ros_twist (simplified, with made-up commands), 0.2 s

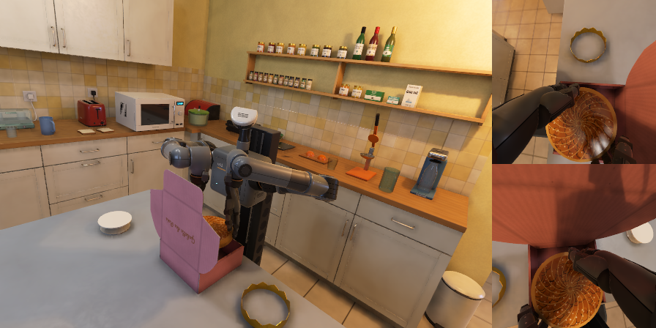R 485 217 174, -40 50 -77, 57 -52 -64, 31, tips 62 93 83, 32 136 104, 6 145 110, -21 137 106. L 467 231 177, 48 -50 -72, 41 -60 69, 31, tips 62 -93 84, 33 -136 103, 6 -145 109, -21 -136 106. Base. Camera 1053 755 677, -76 -55 -34, -62 78 13

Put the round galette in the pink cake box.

right_twist: {linear: {x: 0.021, y: -0.001, z: -0.010}, angular: {x: 0.00, y: 0.00, z: 0.00}}
right_gripper: {position: 0.027}
right_thumb: {thumb_x: 0.000, thumb_y: 0.000, thumb_z: 0.000}
right_index: {index_x: 0.000, index_y: 0.000, index_z: 0.000}
right_middle: {middle_x: 0.000, middle_y: 0.000, middle_z: 0.000}
right_ring: {ring_x: 0.000, ring_y: 0.000, ring_z: 0.000}
left_twist: {linear: {x: 0.022, y: 0.000, z: -0.011}, angular: {x: 0.00, y: 0.00, z: 0.00}}
left_gripper: {position: 0.017}
left_thumb: {thumb_x: 0.000, thumb_y: 0.000, thumb_z: 0.000}
left_index: {index_x: 0.000, index_y: 0.000, index_z: 0.000}
left_middle: {middle_x: 0.000, middle_y: 0.000, middle_z: 0.000}
left_ring: {ring_x: 0.000, ring_y: 0.000, ring_z: 0.000}
cmd_vel: {linear: {x: 0.000, y: 0.000}, angular: {z: 0.00}}
